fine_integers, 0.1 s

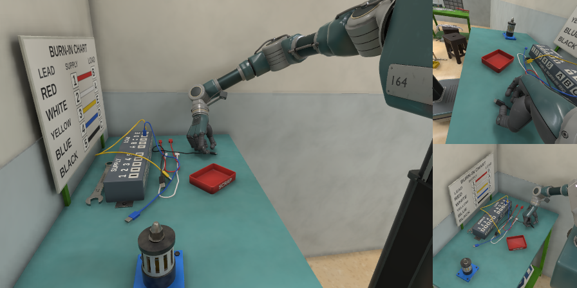R 388 -408 831, -36 23 -90, 52 85 1, 13, tips 18 27 106, 17 67 108, 6 43 74, -10 40 66, -21 39 59. Base. Camera 516 367 1194, -17 -91 -39, -98 17 4
38754,-40792,83144,-7366,-26133,-1758,1260,1753,2748,10608,1724,6669,10785,642,4347,7418,-970,4025,6603,-2129,3875,5950,0,0,0

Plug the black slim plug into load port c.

38683,-40728,83081,-7660,-26405,-2110,1139,1750,2896,10604,1774,6469,10735,639,4367,7346,-972,4030,6618,-2074,3948,5903,-7,11,4
